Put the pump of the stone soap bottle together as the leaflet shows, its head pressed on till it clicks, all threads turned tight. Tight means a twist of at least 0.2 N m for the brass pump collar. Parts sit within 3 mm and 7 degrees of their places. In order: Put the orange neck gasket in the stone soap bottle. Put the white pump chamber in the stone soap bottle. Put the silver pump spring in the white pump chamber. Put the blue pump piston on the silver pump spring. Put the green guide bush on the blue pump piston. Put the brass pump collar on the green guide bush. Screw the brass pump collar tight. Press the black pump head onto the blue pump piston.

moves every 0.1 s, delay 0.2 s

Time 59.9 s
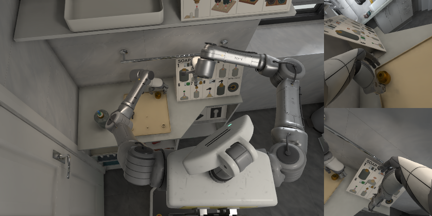C566 R534758412500600500501500600103t509490633i525612635m507613635r489613631e621705374 L487835425501600500402501482065t512490634i526408635m507408635r489457571e442763342

hold
L501504498t501497500i500502500m500502500
L501510498t501494500i500505500m500505500
L500513499t501494500i500505500m500505500
L500512499t501495500i500505500m500505500
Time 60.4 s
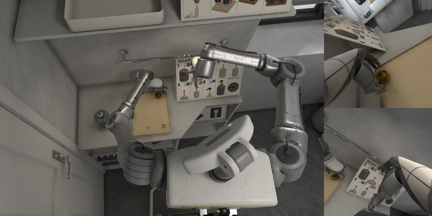C566 R534758412500600500501500600103t509490633i525612635m507613635r489613631e621705374 L487837425501600500402501482062t512488634i526409635m507410635r489457571e442763342

L500509499t501496500i500505500m500505500
L501506499t501497500i500505500m500505500
Lt501497500i500505500m500505500
L501500498t501497500i500505500m500505500
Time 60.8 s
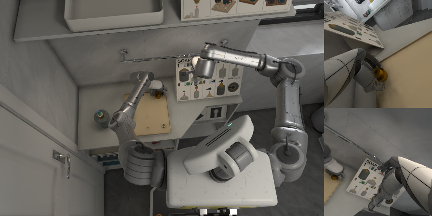C566 R534758412500600500501500600103t509490633i525612635m507613635r489613631e621705374 L487842425501600499402501482049t513482634i526416635m507417635r489457571e445764343

Lt501496500i500505500m500505500
Li500505500m500505500
L501498499t501496500i500505500m500505500
L500496499t500499500i499501500m500501500
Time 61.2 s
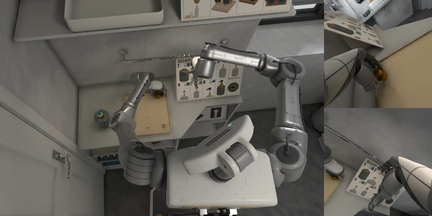C566 R534758411500600500501500600103t509490633i525612635m507613635r489613631e621705374 L487843425501600500402501482039t514478634i526422635m507423635r489457571e446764343

L500492498500499501500t500492499i499502499m500502499r500500499
L497486496500497501500t501485497i499505499m500505498r500500497
L489477492500492500500t501482496i499508498m500507497
L480469487501488500500t501484496m500508497r500500497
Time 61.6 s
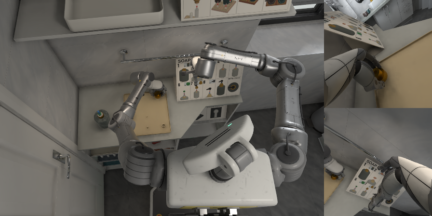C566 R534758412500600500501500600103t509490633i525612635m507613635r489613631e621705374 L486841425500600499402500481037t514477634i526424635m507424635r489457570e445764342

L473463482500485500500t501483496i499510498m500510497r500500497
L468460480500483499500t501483496r500500497
L466460479500482499500t501483496r500500497
L465461478500482500500t501483496r500499497e471499466
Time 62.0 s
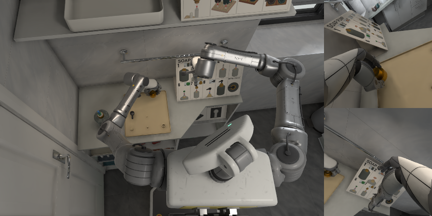C566 R534758411500600500501500600103t509490633i525612635m507613635r489613631e621705374 L477827420500600500407500463035t514476634i526424635m507425635r489457566e432766331

L465462477499481500500t501483496m500509497r500499497e475498466
L465464477499481500500t501483496
L464465477500481500500t501483496r500499498
L464468476500481500500t501483496
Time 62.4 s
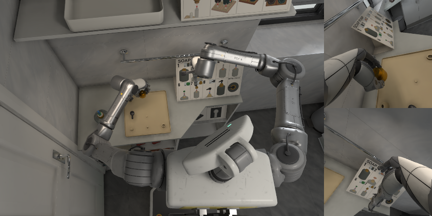C566 R534758412500600500501500600103t509490633i525612635m507613635r489613631e621705374 L462811410500600500421500439035t514476634i526424635m507425635r489456562e418766315

L463472475499481500500t501483496r500498499
L461476475499481500500t501483496
L459481475499480500500t501483496e489497467
L457486474499480500500t501483496e493499467
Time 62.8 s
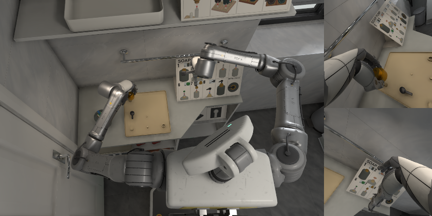C566 R534758411500600500501500600103t509490633i525612635m507613635r489613631e621705374 L446798400500600501441501419035t514476634i526424635m507425635r489454561e408763299

L454492474499481500500t501483496
L452497475500481501500t501483496
L451502475500481501500t501483496
L451506477500482501500t501483496
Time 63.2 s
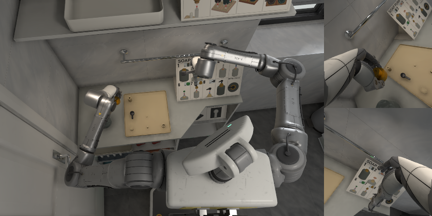C566 R534758411500600500501500600103t509490633i525612635m507613635r489613631e621705374 L426793390501600501467501406035t514476634i526424635m507425635r489454561e404761283

L458508480499484501500t501483496
L467509484499487500500t501483496
L479507490500491501500t501483496
L489505495500494501500t501483496
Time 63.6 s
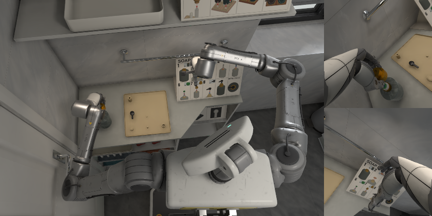C566 R534758411500600500501500600103t509490633i525612635m507613635r489613631e621705374 L407796381501600500491500400035t514476634i526424635m507425635r489454561e404761270

L497502497t501483496
L500500498t501483496
L501499499500499501500t501483496
Lt501483496
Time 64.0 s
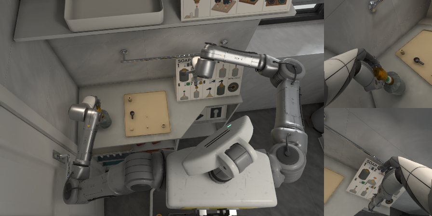C566 R534758412500600500501500600103t509490633i525612635m507613635r489613631e621705374 L402798379500600500498500400035t514476634i526424635m507425635r489454561e405762267

Lt500483496
Lt500483496
Lt500483496
Lt500483496
L502498499t500483496
Lt500483496
Lt500483496
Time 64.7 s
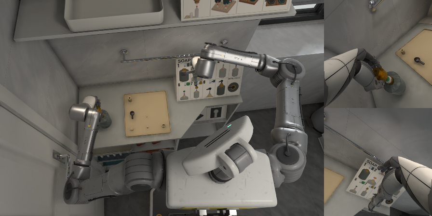C566 R534758412500600500501500600103t509490633i525612635m507613635r489613631e621705374 L402798379500600500499500400035t514476634i526424635m507425635r489454561e405762267

Lt500483496
Lt500483496
Lt500483496
Lt500483496
Lt500483496
Lt500483496
Lt500483496
Lt500483496
Lt500483496
L501501499t500483496
L500506500t500483496
L500512500500500499500t500483496
L500517499t500483496
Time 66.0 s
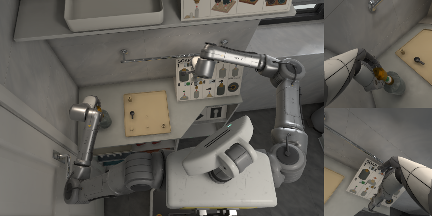C566 R534758412500600500501500600103t509490633i525612635m507613635r489613631e621705374 L402798379500600500499500400035t514476634i526424635m507425635r489454561e406762267

L501520499501500499500t500483496
L501521499t500483496
L501519498t500483496e510510501
L501517498t500483496
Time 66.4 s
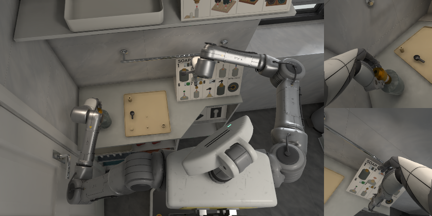C566 R534758412500600500501500600103t509490633i525612635m507613635r489613631e621705374 L402807380502600501499501400035t514476634i526424635m507425635r489454561e408765267

L502513499t500483496
L501509499t500483496
L501504499501500500500t500483496
Lt500483496
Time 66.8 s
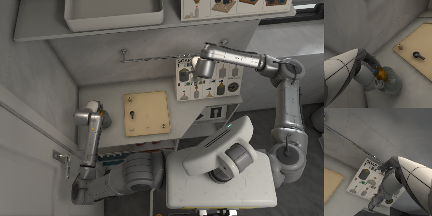C566 R534758412500600500501500600103t509490633i525612635m507613635r489613631e621705374 L402814379502600501499501400035t514476634i526424635m507425635r489454561e411768267

Lt500483496
L501499499t500483496
Lt500483496
Lt500491499i500504499m500504499
L501499499500501500500t500499500i500500501m500501500
Lt500501500i500499500m500499500
L501499499500500500500
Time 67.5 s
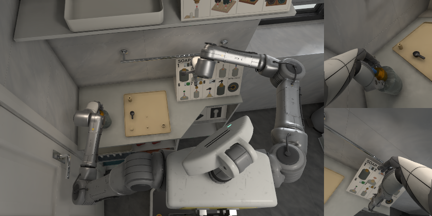C566 R534758412500600500501500600103t509490633i525612635m507613635r489613631e621705374 L402815379502600501499501400036t514476634i526424635m507425635r489454561e412768267

L501499499499497499500t500501500i500499500m500499500
L501498498499492499500i500499500m500499500
L501497498499482499500t499504500i500494500m500495500
L501497499499468500500t499505500i499494500m500492500r500502505
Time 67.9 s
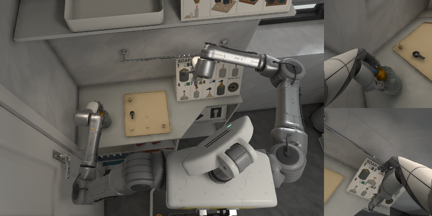C566 R534758412500600500501500600103t509490633i525612635m507613635r489613631e621705374 L402815379502600501499501400039t514478634i526423636m507423635r489454561e412769267

L502498499499458501500t500503500r500501506
L502499500499453501500m500498500r500501506
L502499500499450502500r500501505
L502499500498449502500r500501504
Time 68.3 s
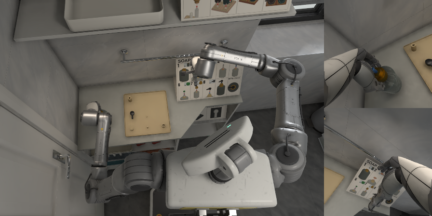C566 R534758411500600500501500600103t509490633i525612635m507613635r489613631e621705374 L402815379504600501541499409050t513483634i526417636m507415635r489455565e425779270

L502499500498450502500r500501503
L501499500498450502500
L502498500498453502500e530500552
L502498500498460502500
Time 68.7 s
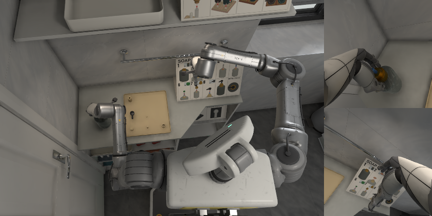C566 R534758412500600500501500600103t509490633i525612635m507613635r489613631e621705374 L402815379503600502592498461050t513482634i525416636m507416635r489456570e448789287

L502498500498472502500
L501498499498487501500
hold
hold
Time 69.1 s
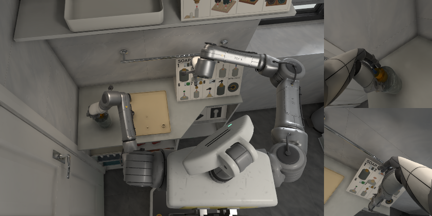C566 R534758412500600500501500600103t509490633i525612635m507613635r489613631e621705374 L403815379501600501598499518050t513482634i525416636m507416635r489457571e458789304

L501499499
hold
hold
hold
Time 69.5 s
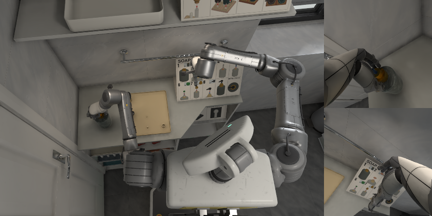C566 R534758411500600500501500600103t509490633i525612635m507613635r489613631e621705374 L402815379500600500598500521050t513482634i525416636m507416635r489457571e458788305

hold
hold
hold
L500499499
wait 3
Lt501497500i500504500m500504500
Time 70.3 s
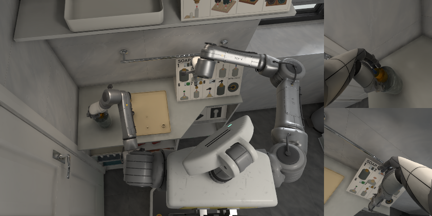C566 R534758412500600500501500600103t509490633i525612635m507613635r489613631e621705374 L402815379500600500598500521050t513482634i525416636m507416635r489457571e458788305

L501499499500501500500t501495500i500506500m500505500
Li500506500m500505500
L501498499500501500500t501496500i500506500m500505500
L501498499500502500500t500501500i500506500m500505500
L501499499500503500500i500504500m500505500
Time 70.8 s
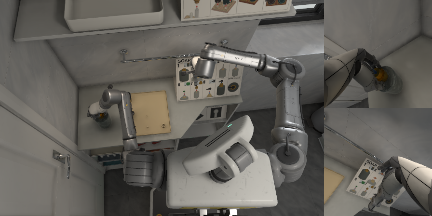C566 R534758412500600500501500600103t509490633i525612635m507613635r489613631e621705374 L402815379500600500598500520041t514479634i525423636m507421635r489457571e458788305

L501499499501506500500t500497500i500503499m500501500
L502499499501511500500t501491499i500505499m500503499r500500499
L502499499500524500500t501486498i499508498m500505498r500500497
L501499499500536500500t501485497i499509498m500507497e477502464
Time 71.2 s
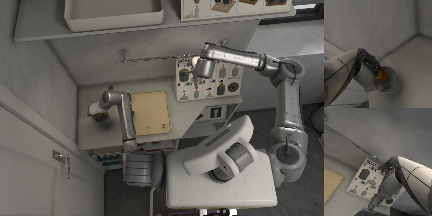C566 R534758412500600500501500600103t509490633i525612635m507613635r489613631e621705374 L402815379500600500599500513038t514479634i526425636m507424636r489457571e457789304

L501499499501546500500t501485497i499511497m500508497r500500497
L501499499501551499500t501485498r500500497
L501498499501553499500t501486497r500500497e453485454
L502499499501553499500t501486497i498510498m499507498r500500497
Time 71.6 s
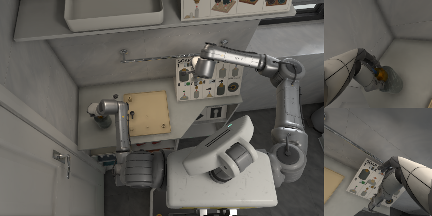C566 R534758411500600500501500600103t509490633i525612635m507613635r489613631e621705374 L402815379500600499590500457036t514477634i526425636m507425635r489456567e449789289

L502499499501553499500t501485497r500499497
L502498498501553499500t501486497r500499497
L502499498501553499500t501486497
L501499498500553498500t501486497r500499498
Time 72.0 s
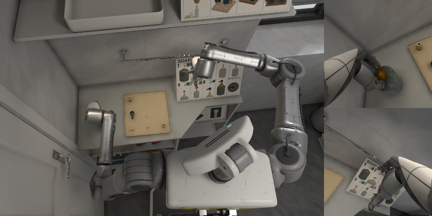C566 R534758411500600500501500600103t509490633i525612635m507613635r489613631e621705374 L402815379499600499533499406036t514477634i526425636m506425635r489456563e427780272

L501499498500553498500t500486497e445444515
L501499498500553498500t500486497r499499499e460453528
L501498498500553498500t500486497r499499499
L500498498500553498500t500485497e487478547
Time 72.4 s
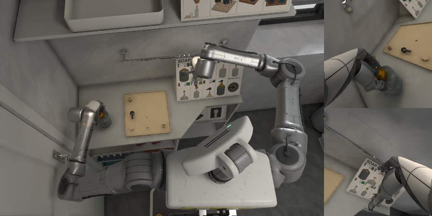C566 R534758412500600500501500600103t509490633i525612635m507613635r489613631e622705374 L403815380498600499456499410036t514477634i526425636m506425635r489455561e401758270

L500498498499553499500t500485497
L500498498499553499500t500485497
L500498498499553500500t500485497
L500498498499552500500t500486497
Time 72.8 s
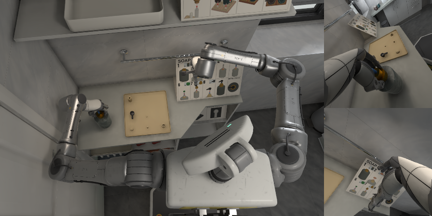C566 R534758412500600500501500600103t509490633i525612635m507613635r489613631e622705374 L403815380499600501406499467036t514477634i526425636m506425635r488454560e394747288

L499498498499546500500t500486497
L499498498499537500500t499485497
L499497498499522501500t499485497
Lt499486497
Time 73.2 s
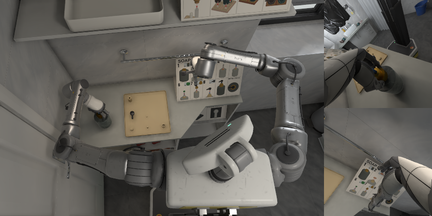C566 R534759412500600500501500600103t509490633i525612635m507613635r489613631e621705374 L403815379501600501407500537036t514477634i526425636m506425635r488454560e397744308

L500498499499501501500t499486497m501506498
Lt499486497
Lt499485497
Lt499489498i499508498m500505499
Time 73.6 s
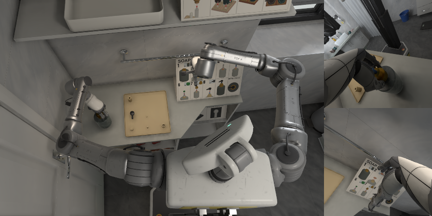C566 R534758411500600500501500600103t509490633i525612635m507613635r489613631e621705374 L403815379500600500413500549036t514477634i526425636m506425635r488454560e398743313

Lt500496500i500503500m500502500
L500498498500501501500t500501500i500499500m499500500
Lm500500499
L500498499500498500500t500501500i500499500m500499500
L500498499500494500500t500501500
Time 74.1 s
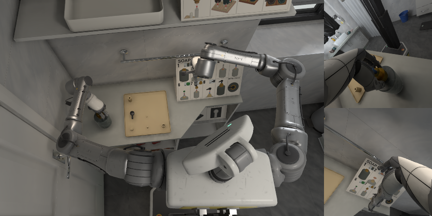C566 R534758412500600500501500600103t509490633i525612635m507613635r489613631e621705374 L403815379500600500413500550039t514478634i526423636m506424636r488454560e398743313

L500498499501488500500t500503500i500498500m500498500
L500498499501475500500t499505500i499492499m500493499r500501503
L501499499500462500500t499504500i499492499m500493499r500501506
L501499499500454500500t500501500i500496500m500496500
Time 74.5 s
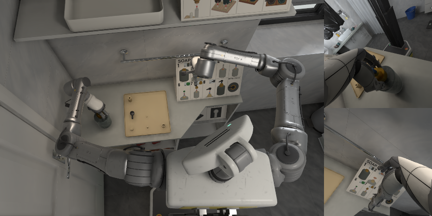C566 R534758412500600500501500600103t509490633i525612635m507613635r489613631e621705374 L402815379500600500407500537043t513480634i526421636m507421636r488454560e398743311

L501498498501450500500r501501506
L501498498501449500500i500501500r501501505
L502499498501449500500r500501504
L502499499501449500500
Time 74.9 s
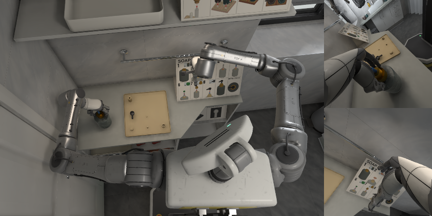C566 R534758411500600500501500600103t509490633i525612635m507613635r489613631e622705374 L402815379499600499405499469051t513483634i526415636m507415635r489456568e394746295

L502499499502448500500r500501501e511518457
L502499499502449500500
L502499500502449500500e535544473
L502499500502449501500
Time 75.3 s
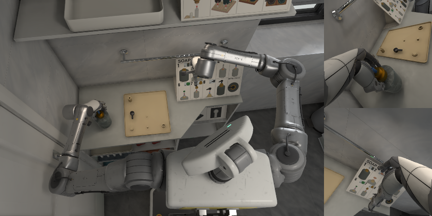C566 R534758411500600500501500600103t509490633i525612635m507613635r489613631e622705374 L402815379500600498452498412051t513482634i525416636m507416635r489457571e395750275

L502499500502449501500
L502499500501448501500e563554512
L502499500500448501500
L502499500500448502500
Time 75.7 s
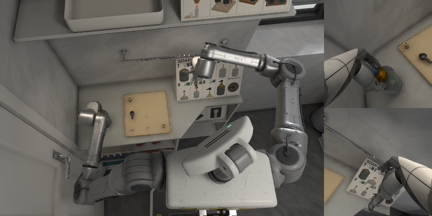C566 R534758411500600500501500600103t509490633i525612635m507613635r489613631e621705374 L402815379502600500525499403051t513482634i525416636m507416635r489457571e413769267

L502499499499448502500
L502499499499449501500
L502499500499450501500e541510552
L502499500499455501500
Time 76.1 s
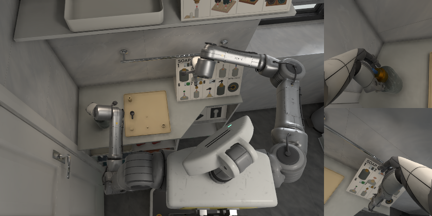C566 R534758412500600500501500600103t509490633i525612635m507613635r489613631e621705374 L402815379502600501585499448051t513482634i525416636m507416635r489457571e438786279

L502499500498463501500
L502499499498479501500
hold
hold
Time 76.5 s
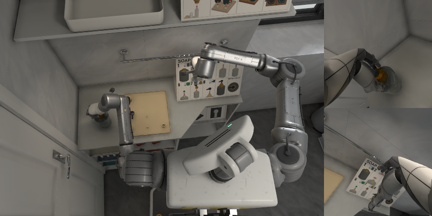C566 R534758412500600500501500600103t509490633i525612635m507613635r489613631e621705374 L402815379501600501600498505051t513482634i525416636m507416635r489457571e453789298

hold
hold
hold
hold
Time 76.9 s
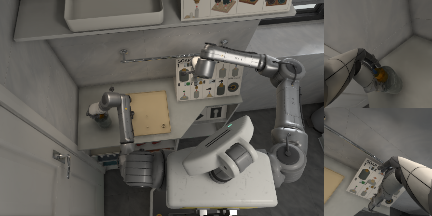C566 R534758411500600500501500600103t509490633i525612635m507613635r489613631e621705374 L402815379501600500600499507051t513482634i525416636m507416635r489457571e454789300

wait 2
Lt500498500i500502500m500502500
L502499499t501495500i500505500m500505500
L502499500500501500500i500505500
L502499500500502500500t501496500i500505500m500505500
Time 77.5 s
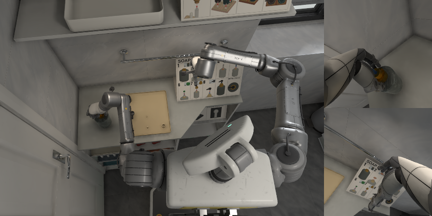C566 R534758411500600500501500600103t509490633i525612635m507613635r489613631e621705374 L402815379501600500600499507050t513482634i525416636m507416635r489457571e454789300

L501498499t501496500i500505500m500505500
L500498498501502500500i500505500m500505500
L501499498501506500500t500499500i500501500m500501500
L501499499500512500500t500494499i500503499m500502499r500499499
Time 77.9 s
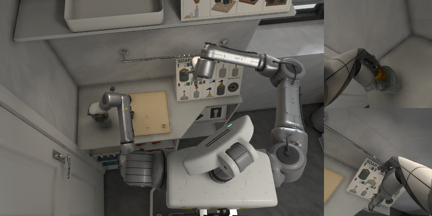C566 R534758412500600500501500600103t509490633i525612635m507613635r489613631e621705374 L403815379501600500600499505039t514477634i525422636m506422636r489457571e454789300

L501499499500524500500t501488497i500505498m500504498r500500497e482499477
L501499499500536500500t501485497i499507498m500506498r500500497
L500499499501545500500t501486497r500500497
L500498499501550500500t501486497i499507499m500507498r500500497e455486455
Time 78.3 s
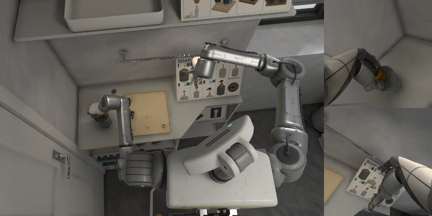C566 R534758412500600500501500600103t509490633i525612635m507613635r489613631e621705374 L403815379501600500599499485037t514476634i526424635m506423635r489456570e450789294

L501498499501553500500t501486497r500500497
L500499499501554499500t501486497r500499497
L501499499501554498500t501486497r500499497
L501498499501553499500t501486497r500499497
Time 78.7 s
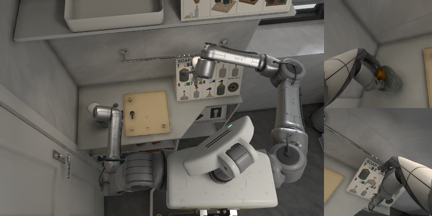C566 R534758411500600500501500600103t509490633i525612635m507613635r489613631e621705374 L403815379499600499565499424036t514476634i526424635m506424635r489457566e432783275

L501498499501553499500t501485497r500499497
L501499499500553498500t501485497e444440513
L500499499500553498500t501485497r500499499e457448528
L500498499500553498500t501485497r500499499
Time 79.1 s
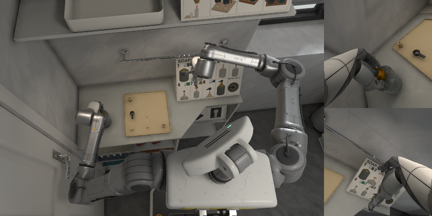C566 R534758411500600500501500600103t509490633i525612635m507613635r489613631e621705374 L403815379499600499490499400036t514476634i526425635m506424635r489455562e406763268

L500498499500553498500t501485497e486477546
L500498500500553499500t501485497
L501498500500553499500t501486497
L501498500499553499500t501485497
